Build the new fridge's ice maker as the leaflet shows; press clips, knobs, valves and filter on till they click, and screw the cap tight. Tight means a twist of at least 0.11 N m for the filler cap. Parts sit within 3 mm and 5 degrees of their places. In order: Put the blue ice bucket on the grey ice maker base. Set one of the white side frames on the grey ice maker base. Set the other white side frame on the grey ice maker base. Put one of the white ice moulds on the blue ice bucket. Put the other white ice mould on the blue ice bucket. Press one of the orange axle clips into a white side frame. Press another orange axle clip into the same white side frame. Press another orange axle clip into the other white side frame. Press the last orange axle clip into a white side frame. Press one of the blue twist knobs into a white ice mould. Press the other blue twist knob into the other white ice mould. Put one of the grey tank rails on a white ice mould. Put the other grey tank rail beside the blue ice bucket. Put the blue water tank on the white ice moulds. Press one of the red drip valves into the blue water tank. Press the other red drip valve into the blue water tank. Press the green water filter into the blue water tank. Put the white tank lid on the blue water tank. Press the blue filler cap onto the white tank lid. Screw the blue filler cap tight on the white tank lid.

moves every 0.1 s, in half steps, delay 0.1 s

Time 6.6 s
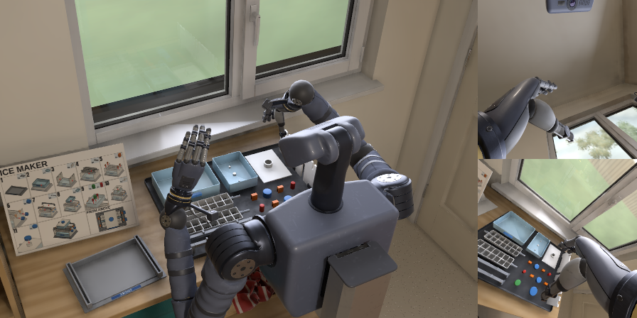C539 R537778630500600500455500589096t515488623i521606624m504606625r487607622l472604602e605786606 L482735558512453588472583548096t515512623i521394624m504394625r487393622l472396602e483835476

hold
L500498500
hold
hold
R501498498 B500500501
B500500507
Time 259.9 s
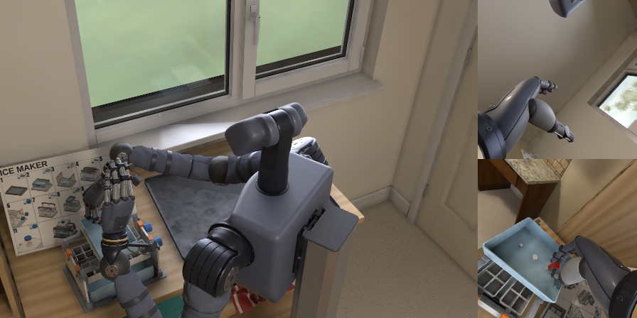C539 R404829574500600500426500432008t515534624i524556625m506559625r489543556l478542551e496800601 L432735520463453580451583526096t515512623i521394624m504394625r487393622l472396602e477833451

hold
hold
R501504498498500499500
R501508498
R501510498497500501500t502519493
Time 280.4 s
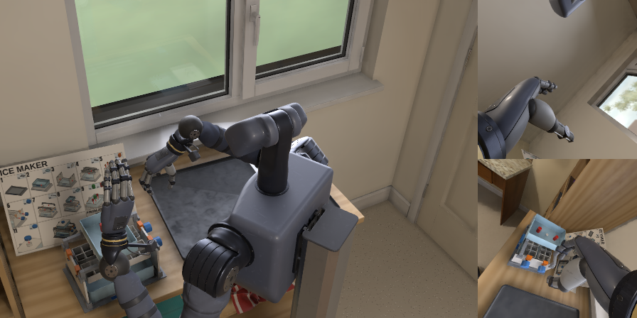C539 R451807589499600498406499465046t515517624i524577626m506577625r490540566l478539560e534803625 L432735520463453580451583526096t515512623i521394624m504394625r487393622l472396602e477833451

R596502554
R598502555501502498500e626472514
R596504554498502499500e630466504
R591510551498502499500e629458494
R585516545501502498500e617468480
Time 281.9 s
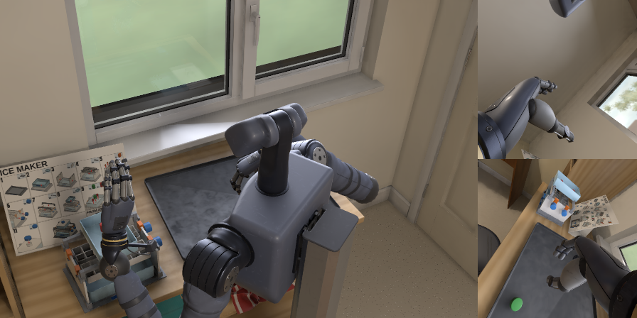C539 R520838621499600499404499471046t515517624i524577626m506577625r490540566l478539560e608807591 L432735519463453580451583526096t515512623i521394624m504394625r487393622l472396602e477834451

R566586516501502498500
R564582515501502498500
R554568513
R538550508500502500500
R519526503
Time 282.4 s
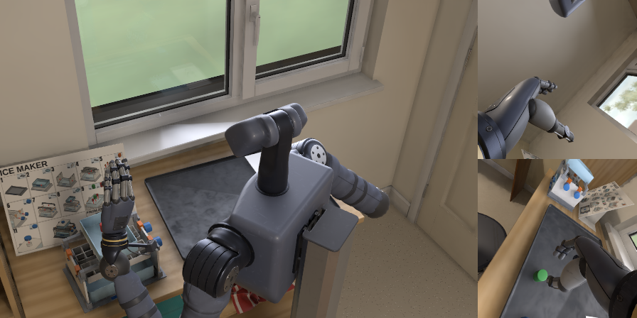C539 R537860625500600500404500473046t515517624i524577626m506577625r490540566l478539560e613808578 L432735519463453580451583526096t515512623i521394624m504394625r487393622l472396602e477834451

hold
R500500500
hold
hold
R500514500501500498500
R499528502
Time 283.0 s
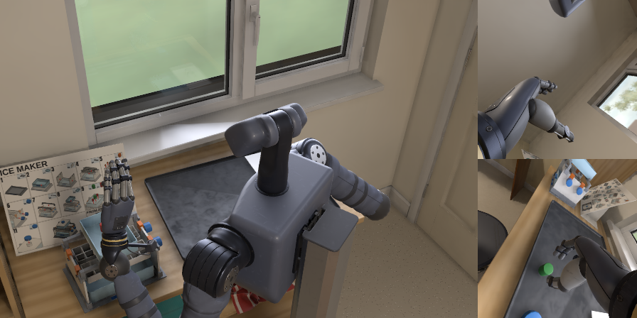C539 R539863626500600500404500474046t515517624i524577626m506577625r490540566l478539560e613808576 L432735520463453580451583526096t515512623i521394624m504394625r487393622l472396602e477834451

R499530502
R500530500
R500530500
R500526500
R500514500
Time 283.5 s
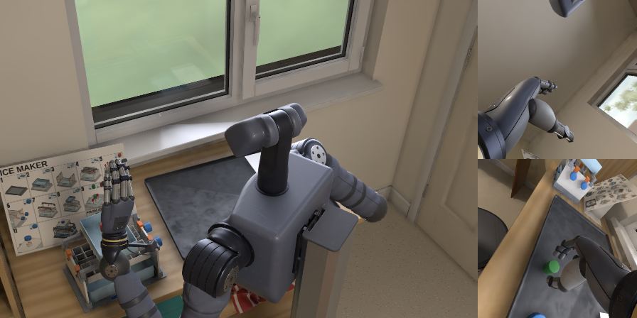C539 R539871626500600500404500474046t515517624i524577626m506577625r490540566l478539560e611810576 L432735520463453580451583526096t515512623i521394624m504394625r487393622l472396602e477834451

hold
hold
Rt500506500i500494500m500496500
R501500498m500495500
Rt500506500i500493500m500495500
Rt500504500i500493500m500495500
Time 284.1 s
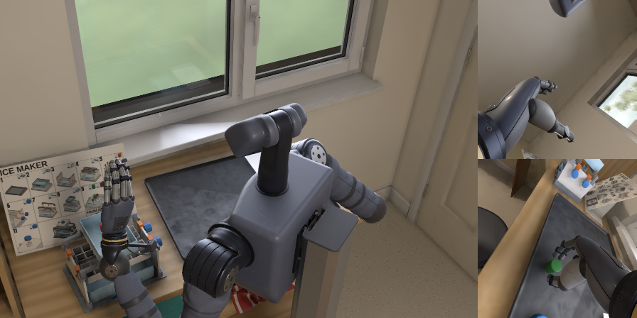C539 R539873626500600500404500474038t515521624i524573626m506574625r490540566l478539560e610811576 L432735520463453580451583526096t515512623i521394624m504394625r487393622l472396602e477834451

Rt500504500i500493500m500495500
Rt500504500i500493500m500495500
Rt500504500i499493499m500495500
Rt500499500i499498499m500495500
Rm500495500
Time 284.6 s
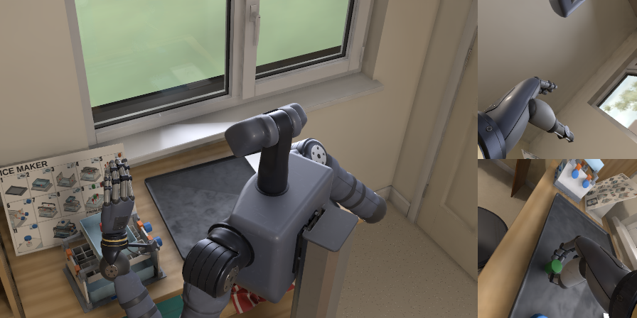C539 R539873626500600500404500474025t515525625i524564626m506566625r490540566l478539560e610811576 L432735519463453580451583526096t515512623i521394624m504394625r487393622l472396602e477834451

Rt501505499i500496499m500499499
Rt501515497i499493499m500497498r500500498l501501498
Rt501519495i499491498m500495497r500500497
Rt501517496r500500497l501501497
R500496500m500493498r500500497
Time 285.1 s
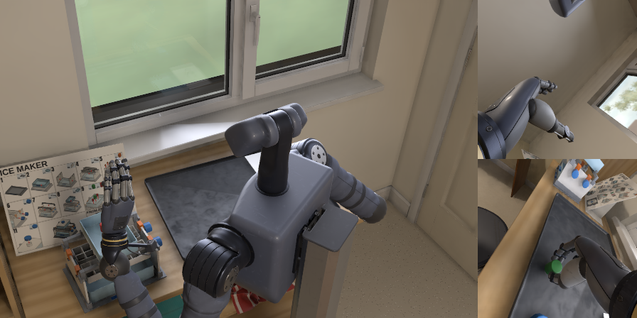C539 R539873626500600500404500474023t515526624i524563626m506565625r490540564l479539558e610811576 L432735520463453580451583526096t515512623i521394624m504394625r487393622l472396602e477834451

R497472501i498490497r500500497l501500498
R491446499r500500497l500500498
R469428492e503492514
R445420489500498500500t502516496m499493497r500501497l500500498e492500528
R430418486
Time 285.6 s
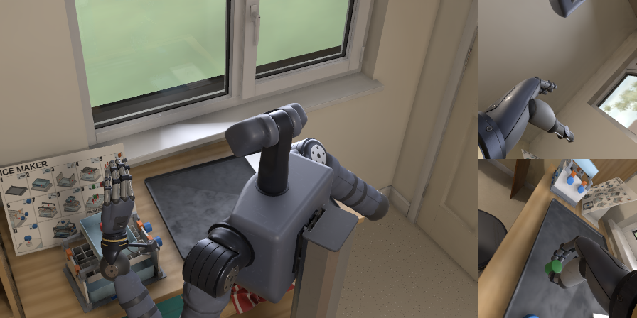C539 R535861625500600500404500473023t514526624i524563626m507564625r490540560l479540554e611809579 L432735519463453580451583526096t515512623i521394624m504394625r487393622l472396602e477834451

R424420485500498500500t502517496r500501497l500501498
R425420483500496500500l500501498
R427420484r500501498
R427420484t502517495l500501499
R425420483497498501500
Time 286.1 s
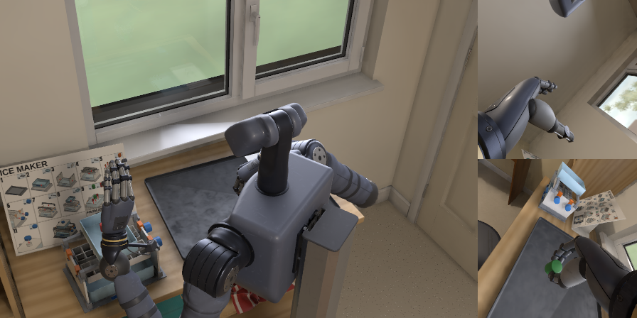C539 R517841621501600501404501471022t515526625i524563626m506564625r490541557l478541552e605809593 L432735520463453580451583526096t515512623i521394624m504394625r487393622l472396602e477834451

R424422485
R423424484500498500500t502519495i498489497m500492497r499501499e432484585
R419428479500496500500t502521494i498488496m500491497e420482582
R415436474e411482573
R410448471499498502500e400490560
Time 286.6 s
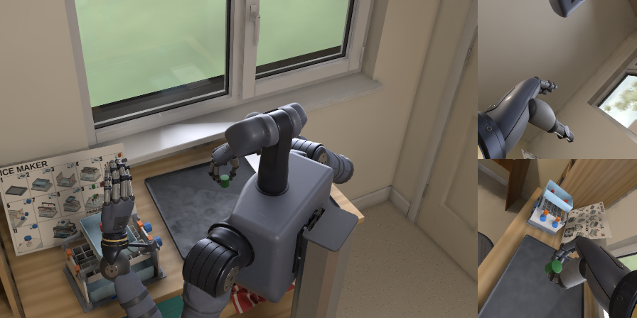C539 R495820616501600500405501469022t515527624i524563626m506564625r490543556l478542551e587805616 L432735520463453580451583526096t515512623i521394624m504394625r487393622l472396602e477833451

R406458466m500491496e388502542
R402472461499498502500e378512524
R398482456499496502500e377516507
R397490453e381516493
R400496453501498503500e389514484
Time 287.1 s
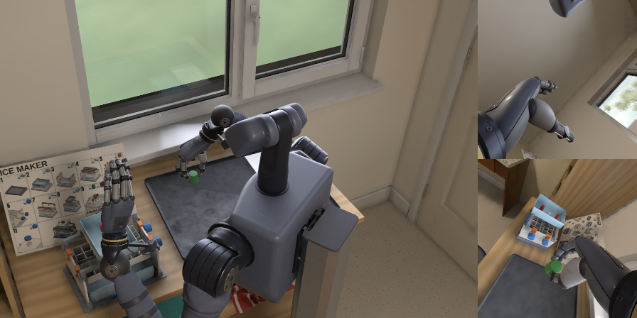C539 R470810606502600500406501467022t515526624i524562626m506564625r490543556l478542551e556805626 L432735520463453580451583526096t515512623i521394624m504394625r487393622l472396602e477833451

R401500451501498503500
R401502451499498502500
R402506449499498502500
R404510446501496503500
R407514441
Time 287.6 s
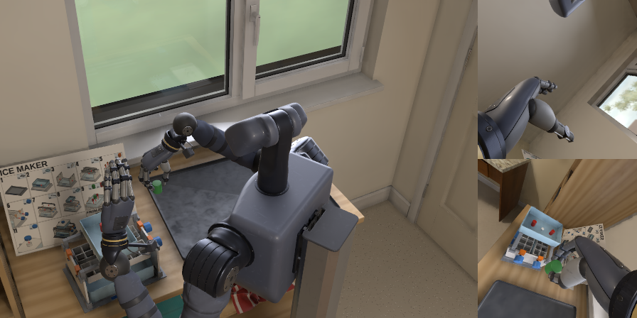C539 R442810593501600500406501465022t515526624i524562626m506564625r490543556l478542551e526806620 L432735520463453580451583526096t515512623i521394624m504394625r487393622l472396602e477833451

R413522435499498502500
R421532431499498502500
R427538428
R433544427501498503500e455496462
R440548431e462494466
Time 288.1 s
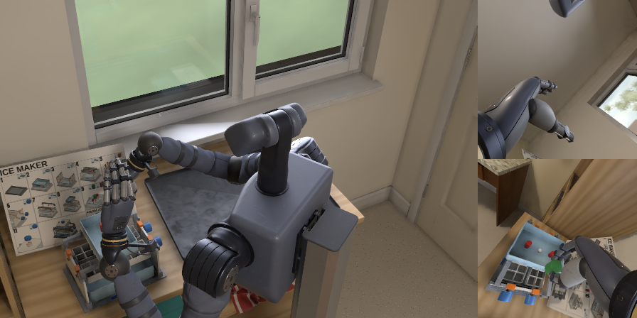C539 R419817575501600500407501463022t515526624i524562626m506564625r490543556l478542551e507805607 L432735519463453580451583526096t515512623i521394624m504394625r487393622l472396602e477833451

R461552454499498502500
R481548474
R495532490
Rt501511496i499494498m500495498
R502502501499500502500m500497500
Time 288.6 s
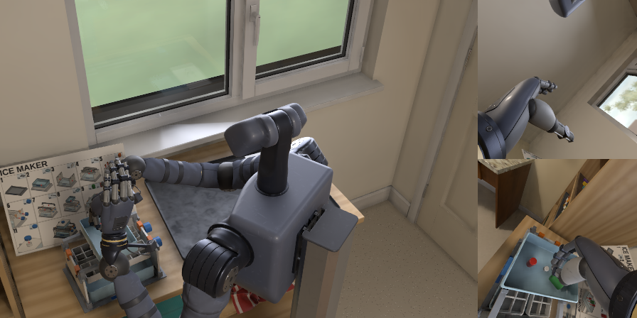C539 R410828564501600500408501461000t516543620i522553623m506556622r490543556l478542551e501806601 L432735519463453580451583526096t515512623i521394624m504394625r487393622l472396602e477833451

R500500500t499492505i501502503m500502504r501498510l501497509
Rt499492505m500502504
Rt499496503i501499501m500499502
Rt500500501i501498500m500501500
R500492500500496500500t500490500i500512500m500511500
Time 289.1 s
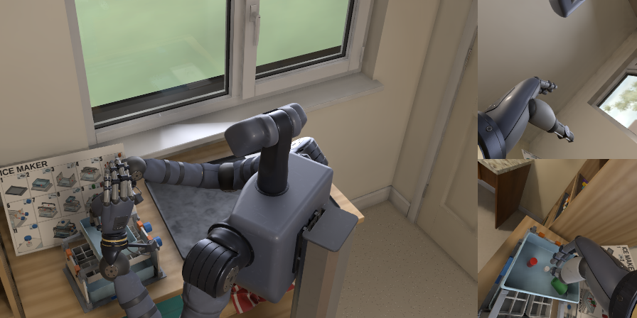C539 R410828564500600500408500461004t515537624i523555626m506556625r491541565l479539560e502806601 L432735519463453580451583526096t515512623i521394624m504394625r487393622l472396602e477833451

R500480500500488500500t500481500i501523500m500520500
R500476500502478501500t500480500i500519500m500519501
R502482501503470499500i500512500m500511500
R501486503503466499500
R500488504502466501500
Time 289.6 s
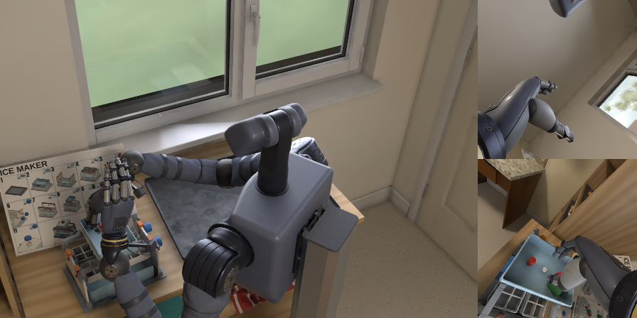C539 R410824564500600501415501448043t515518625i524575626m506576626r491541566l479539560e500803602 L432735519463453580451583526096t515512623i521394624m504394625r487393622l472396602e477833451

R500490507502466501500
R501496513503464499500
R500498514503464499500
R500498514502466501500
R502498515502466501500
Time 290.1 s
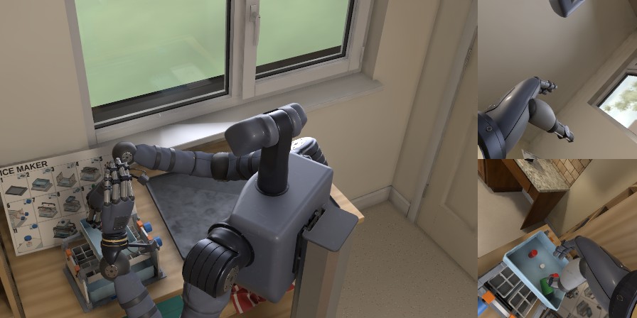C539 R410822567499600504439502420046t515516625i524577626m506577625r491541566l479539560e495796604 L432735519463453580451583526096t515512623i521394624m504394625r487393622l472396602e477833451

R502500515503464499500
R502500515503464499500
R502502515503464499500
R501500517504466500500
R501500517503466502500
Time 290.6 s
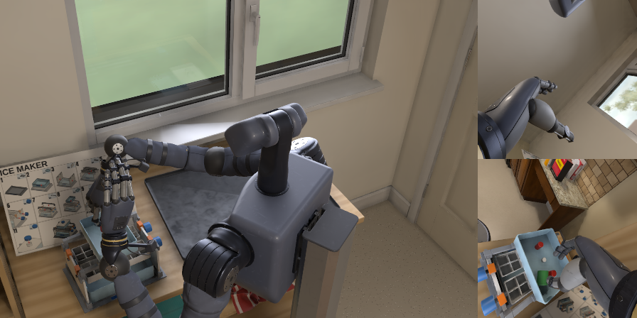C539 R410822571497600505466504406046t515516625i524577626m506577625r491541566l479539560e492792603 L432735519463453580451583526096t515512623i521394624m504394625r487393622l472396602e477833451

R502500515502466501500
R502502515503466499500
R501502513503470499500
R501500510503478499500
R501500506500486500500
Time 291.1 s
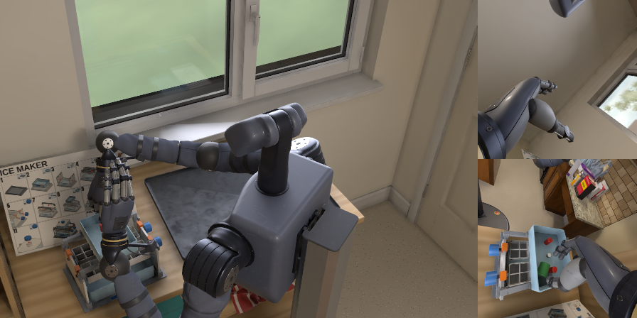C539 R411823575495600506497506400046t515516625i524577626m506577625r491541566l479539560e487785601 L432735520463453580451583526096t515512623i521394624m504394625r487393622l472396602e477833451

R502500501500494500500
R500500500
hold
hold
R500518500500502500500
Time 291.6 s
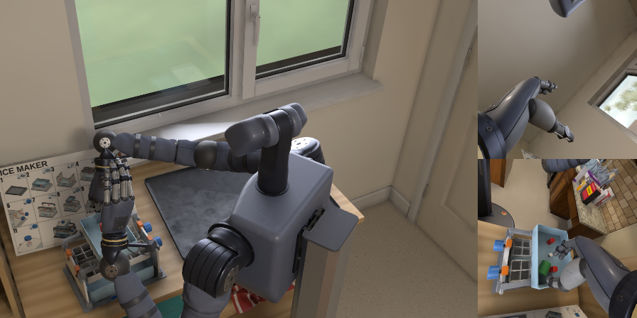C539 R411823576494600506503507400046t515516625i524577626m506577625r491541566l479539560e486784600 L432735519463453580451583526096t515512623i521394624m504394625r487393622l472396602e477833451

R501536498
R503540499
R500532500502502501500
R500526500
R501522498
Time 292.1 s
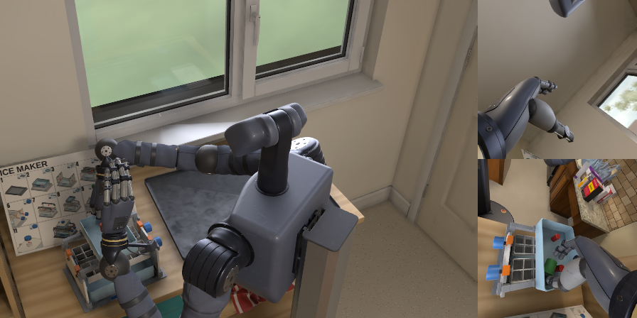C539 R411831575494600507502507400046t515516625i524577626m506577625r491541566l479539560e487787599 L432735520463453580451583526096t515512623i521394624m504394625r487393622l472396602e477833451

R500522500
R500522500
R502514501
hold
hold
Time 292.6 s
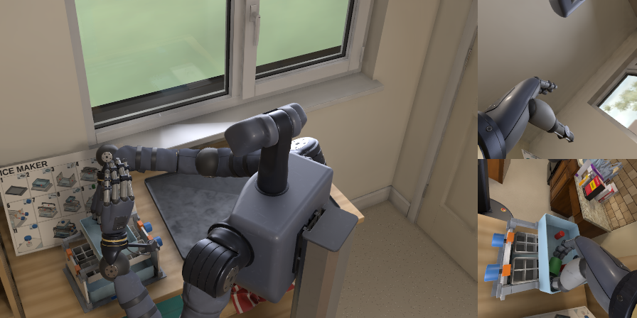C539 R411836575494600507502507400046t515516625i524577626m506577625r491541566l479539560e487789598 L432735519463453580451583526096t515512623i521394624m504394625r487393622l472396602e477833451

Rt500506500i500495500m500496500
Rt500507500i500494500m500495500
Rt500507500i500494500m500495500
Rt500505500i500494500m500495500
Rt500505500i500494500m500495500
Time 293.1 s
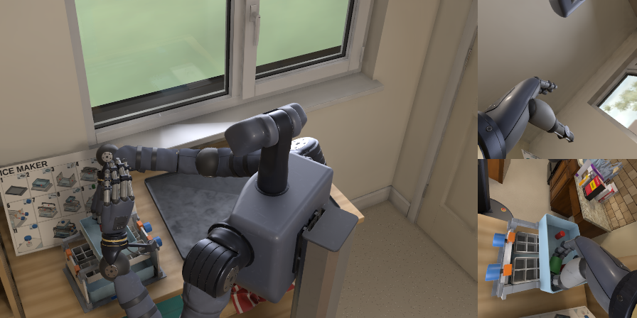C539 R411836575494600507502507400034t515523625i524571626m506572625r491541566l479539560e487789598 L432735519463453580451583526096t515512623i521394624m504394625r487393622l472396602e477833451

Rt500500499i500498500m500495500
Rt501506499i499497499m500499500l500500499
Rt501514497i499494498m500497498r499500498l500500498
Rt502521495i499491497m500494497r499500497l501500497
Ri499490498m500492497
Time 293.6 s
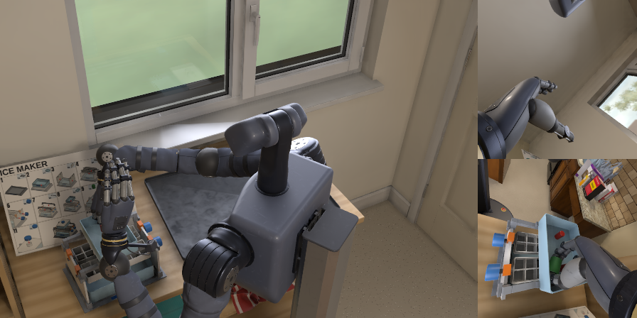C539 R411836576494600507502507400030t515524624i524569626m506570625r490541564l479539559e487789598 L432735519463453580451583526096t515512623i521394624m504394625r487393622l472396602e477833451

Rt502519495i498489497m499491497r500500497l501501497
Rr500500497
Rl500500498
Rr500501497l500500498
hold
R500496500r500501497l500501498
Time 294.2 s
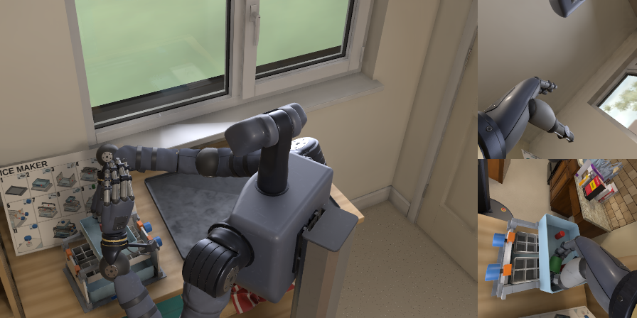C539 R411836575494600507502507400029t515525624i523568625m506570625r490541560l479539554e487789598 L432735519463453580451583526096t515512623i521394624m504394625r487393622l472396602e477833451

R500482500
R500464500
R500454500r500501498l500501499
R500450500
R500454500
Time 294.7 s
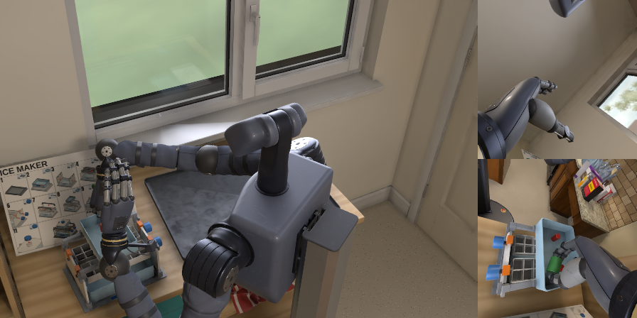C539 R411829576494600507502507400029t515525624i523568625m506569625r490542557l478541552e487787599 L432735519463453580451583526096t515512623i521394624m504394625r487393622l472396602e477833451

R501462498
R501478498499500497500
hold
hold
hold
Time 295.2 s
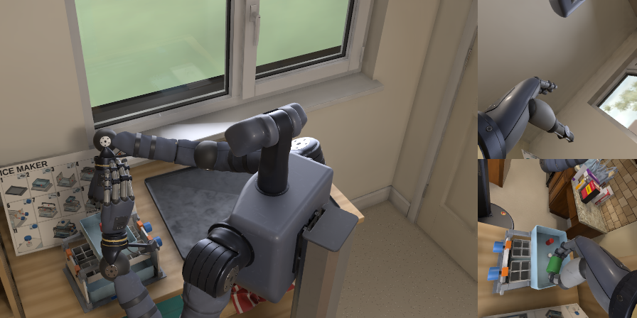C539 R411821575495600507502507400029t515525624i523568625m506569625r490542556l478541552e486784600 L432735519463453580451583526096t515512623i521394624m504394625r487393622l472396602e477833451

R521492518500502500500
R546486539500506500500e545510560
R567486559500510500500e565510580
R579492569499512497500e578518575
R584496570499514497500e583524567
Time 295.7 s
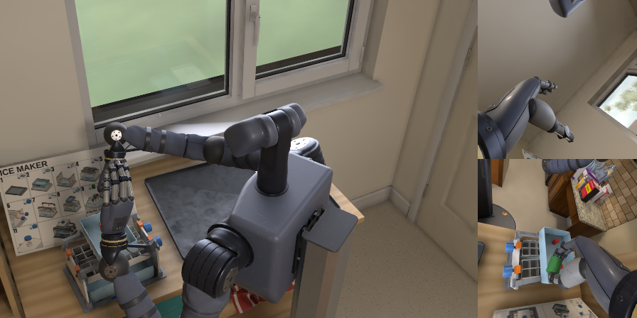C539 R419819583495600508498508400029t515525624i523568625m506569625r490542556l478541552e494786610 L432735519463453580451583526096t515512623i521394624m504394625r487393622l472396602e477833451

R582498569499514497500
R580506568499514497500
R580518568499514497500
R576534567499514497500t501519495i500490498r500501500l500501499
R572550562499514497500
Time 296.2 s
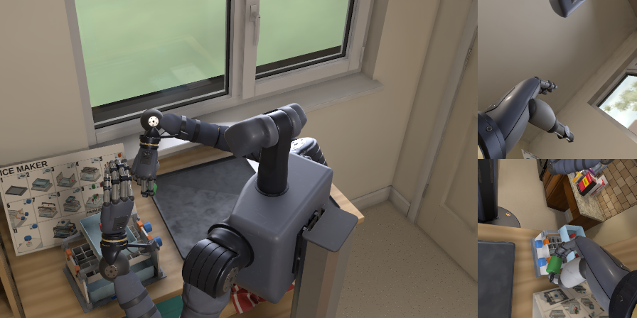C539 R442820602498600508484508402029t515525624i523568625m506569625r490542556l478541552e518792626 L432735519463453580451583526096t515512623i521394624m504394625r487393622l472396602e477834451

R561568553499514497500
R550582544501514498500
R541592536501514498500
R536596533501514498500
R533598530499512497500
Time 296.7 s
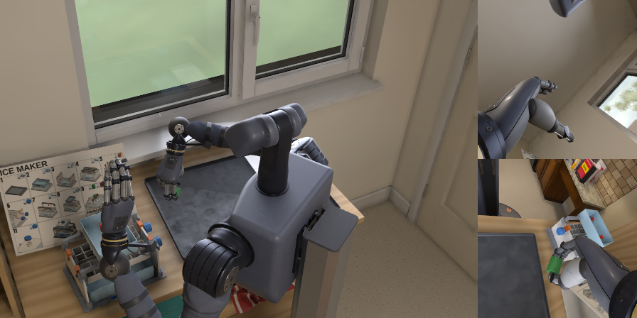C539 R458840616500600508471508404029t514525624i524568626m506570625r490543556l478542551e538798629 L432735519463453580451583526096t515512623i521394624m504394625r487393622l472396602e477834451

R534598529501512498500
R531596527501512498500
R528590523500512500500
R517576513500510500500
R507560507
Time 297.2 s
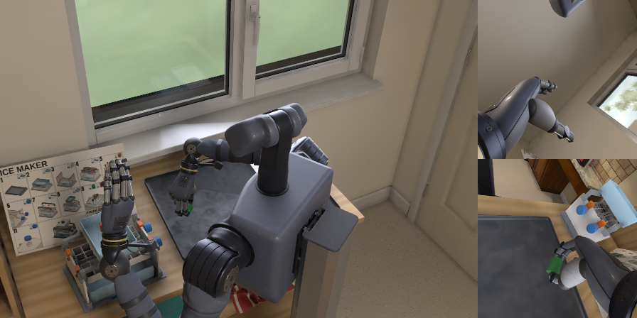C539 R466866624503600508460508409029t514525624i524568626m506570625r490543556l478542551e546805626 L432735520463453580451583526096t515512623i521394624m504394625r487393622l472396602e477834451

R502532501
R501510498
hold
R500498500
hold
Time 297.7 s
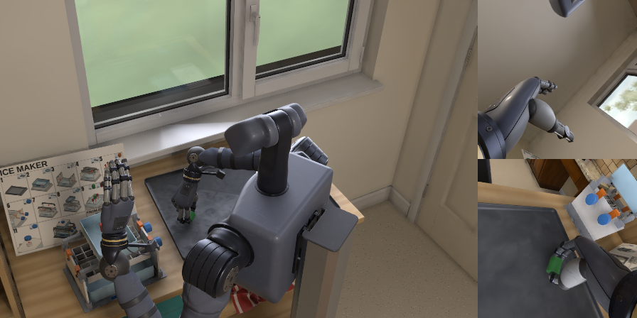C539 R467874625503600508459508409029t514525624i524568626m506570625r490543556l478542551e546808624 L432735519463453580451583526096t515512623i521394624m504394625r487393622l472396602e477834451

hold
hold
R497498501
Rt503519495i498489497
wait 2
R501502498
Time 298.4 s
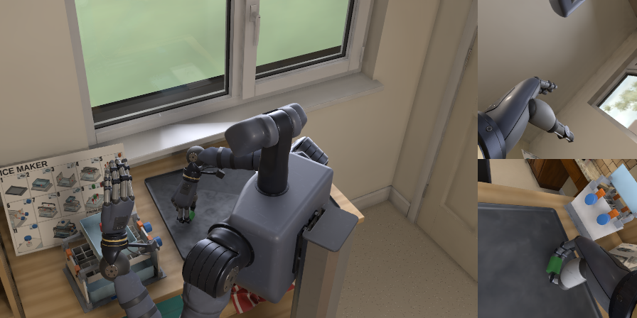C539 R467874625503600508459508409029t514525624i524568626m506569625r490543556l478542551e545807624 L432735520463453580451583526096t515512623i521394624m504394625r487393622l472396602e477834451

R501506498
R500510500
R500510500
hold
hold
